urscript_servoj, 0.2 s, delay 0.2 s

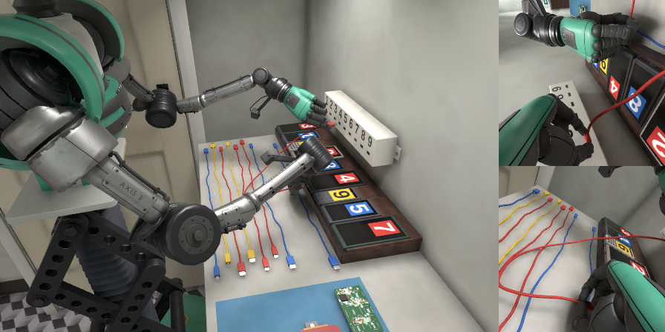R joints 33 13 -35 76 63 -72 -50, 474 7 878, -8 12 -99, 23 97 9, 0, tips 17 38 106, 19 53 108, 6 43 70, -10 41 62, -22 40 56. L joints 27 21 -20 92 60 -52 -102, 613 104 1014, 84 -7 -54, 9 100 0, 4, tips 15 -34 124, 15 -60 126, 6 -44 64, -10 -42 57, -22 -42 52. Torso joints 364. Base. Camera 214 -686 1418, 18 83 -52, 97 -25 -6
servoj([0.5681, 0.2214, -0.6062, 1.3217, 1.0919, -1.2504, -0.8695]) # right
rq_move(255) # right
set_thumb([0.017, 0.038, 0.106]) # right
set_index([0.019, 0.053, 0.108]) # right
set_middle([0.006, 0.043, 0.070]) # right
set_ring([-0.010, 0.041, 0.062]) # right
set_little([-0.022, 0.040, 0.056]) # right
servoj([0.4752, 0.3699, -0.3425, 1.5994, 1.0476, -0.9017, -1.7861]) # left
rq_move(246) # left
set_thumb([0.015, -0.034, 0.124]) # left
set_index([0.015, -0.060, 0.126]) # left
set_middle([0.006, -0.044, 0.064]) # left
set_ring([-0.010, -0.042, 0.057]) # left
set_little([-0.022, -0.042, 0.052]) # left
set_torso([0.364])
set_base([0.000, 0.000, 0.0000])

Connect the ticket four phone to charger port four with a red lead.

servoj([0.5993, 0.2116, -0.5980, 1.2838, 1.1057, -1.2728, -0.8634]) # right
set_thumb([0.018, 0.042, 0.104]) # right
set_index([0.020, 0.049, 0.106]) # right
set_middle([0.006, 0.043, 0.069]) # right
set_little([-0.021, 0.040, 0.056]) # right
servoj([0.5103, 0.3580, -0.3395, 1.5410, 1.1142, -0.9173, -1.8334]) # left
rq_move(255) # left
set_thumb([0.015, -0.041, 0.122]) # left
set_index([0.016, -0.053, 0.124]) # left
set_middle([0.006, -0.044, 0.065]) # left
set_ring([-0.010, -0.042, 0.058]) # left
set_little([-0.022, -0.041, 0.053]) # left
